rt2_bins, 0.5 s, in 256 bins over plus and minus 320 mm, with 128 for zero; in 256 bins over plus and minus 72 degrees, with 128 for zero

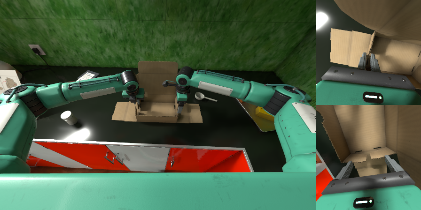R 576 -129 89, 1 1 -100, 100 -5 0, 100. L 594 126 87, 20 0 -98, -3 -100 0, 14. Base. Head 0 52. Camera 130 -1 653, 61 0 -79, -1 -100 0

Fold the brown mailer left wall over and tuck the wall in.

0 128 128 128 128 128 128 23 128 171 132 128 140 126 254 128 128 128 128 128
